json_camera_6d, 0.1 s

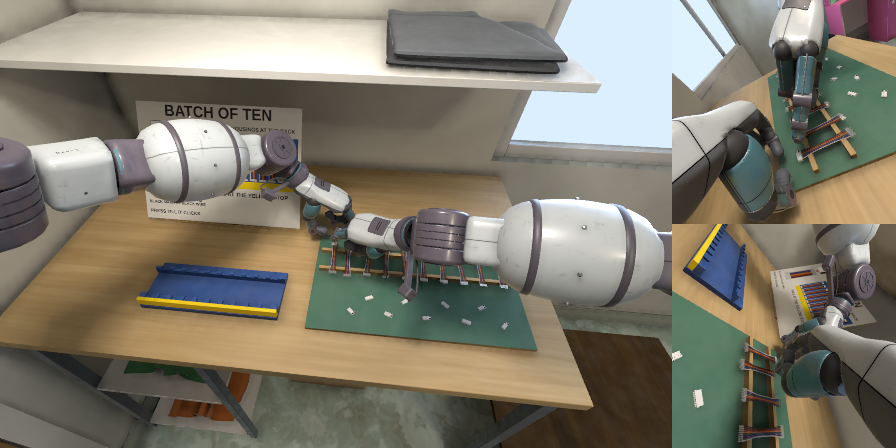R 73 55 745, 7 34 94, -84 -49 24, 0, tips 44 96 117, 40 136 150, 7 49 80. L -9 25 821, 6 75 65, -100 4 6, 9, tips 24 -37 133, 26 -80 135, 8 -54 92. Base. Head 0 46. Camera 631, 0 -70 -72
{"right": {"position": [0.073, 0.055, 0.745], "rotation": [-0.541, 0.804, -0.247, -0.838, -0.492, 0.237], "gripper": 0.000, "thumb": [0.044, 0.096, 0.117], "index": [0.040, 0.136, 0.150], "middle": [0.007, 0.049, 0.080]}, "left": {"position": [-0.009, 0.025, 0.821], "rotation": [-0.017, 0.656, -0.755, -0.998, 0.038, 0.056], "gripper": 0.009, "thumb": [0.024, -0.037, 0.133], "index": [0.026, -0.080, 0.135], "middle": [0.008, -0.054, 0.092]}, "base": [0.000, 0.000, 0.000], "head": [-0.001, 0.798]}

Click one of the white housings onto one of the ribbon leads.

{"right": {"position": [0.072, 0.073, 0.757], "rotation": [-0.542, 0.804, -0.247, -0.837, -0.488, 0.247], "gripper": 0.000, "thumb": [0.044, 0.096, 0.117], "index": [0.040, 0.136, 0.150], "middle": [0.007, 0.049, 0.080]}, "left": {"position": [-0.007, 0.026, 0.822], "rotation": [-0.022, 0.656, -0.755, -0.998, 0.034, 0.059], "gripper": 0.009, "thumb": [0.024, -0.037, 0.133], "index": [0.026, -0.079, 0.135], "middle": [0.008, -0.055, 0.093]}, "base": [0.000, 0.000, 0.000], "head": [-0.001, 0.798]}
